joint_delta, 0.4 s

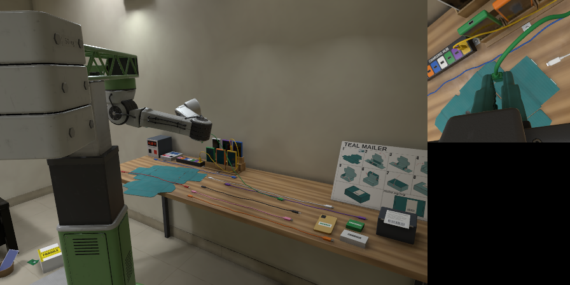R joints 106 77 -90 132 61 -82 83, 689 -343 235, 39 -18 -91, -80 -56 -23, 12. Torso joints 438. Base. Camera -970 -422 626, 97 0 -25, 0 -100 -3

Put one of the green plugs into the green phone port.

R429505446429350561410488
